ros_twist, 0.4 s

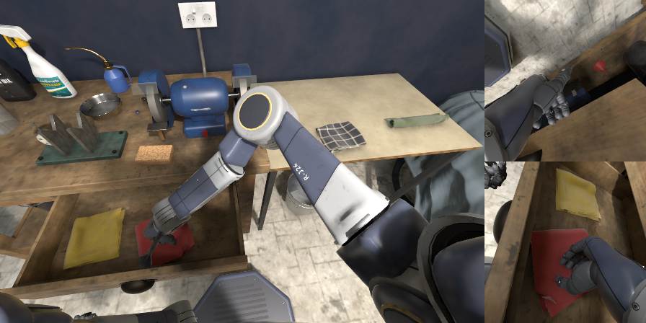R 304 203 749, -12 -16 -98, 39 90 -19, 20, tips 15 29 124, 21 65 126, 4 64 125, -13 65 121, -28 67 109. L 157 435 714, 100 9 1, -1 0 100, 0, tips 64 -96 80, 20 -33 103, 5 -36 101, -8 -31 95, -22 -29 72. Base. Head -8 53. Camera 105 -9 1400, 59 -8 -80, -14 -99 0

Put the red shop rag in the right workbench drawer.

right_twist: {linear: {x: -0.005, y: -0.014, z: -0.023}, angular: {x: 0.00, y: 0.00, z: 0.00}}
right_gripper: {position: 0.020}
right_thumb: {thumb_x: 0.000, thumb_y: 0.000, thumb_z: 0.000}
right_index: {index_x: 0.000, index_y: 0.000, index_z: 0.000}
right_middle: {middle_x: 0.000, middle_y: 0.000, middle_z: 0.000}
right_ring: {ring_x: 0.000, ring_y: 0.000, ring_z: 0.000}
right_little: {little_x: 0.000, little_y: 0.000, little_z: 0.000}
left_twist: {linear: {x: 0.000, y: 0.000, z: 0.000}, angular: {x: 0.00, y: 0.00, z: 0.00}}
left_gripper: {position: 0.000}
left_thumb: {thumb_x: 0.000, thumb_y: 0.000, thumb_z: 0.000}
left_index: {index_x: 0.000, index_y: 0.000, index_z: 0.000}
left_middle: {middle_x: 0.000, middle_y: 0.000, middle_z: 0.000}
left_ring: {ring_x: 0.000, ring_y: 0.000, ring_z: 0.000}
left_little: {little_x: 0.000, little_y: 0.000, little_z: 0.000}
cmd_vel: {linear: {x: 0.000, y: 0.000}, angular: {z: 0.000}}
head: {pan: 0.00, tilt: 0.00}
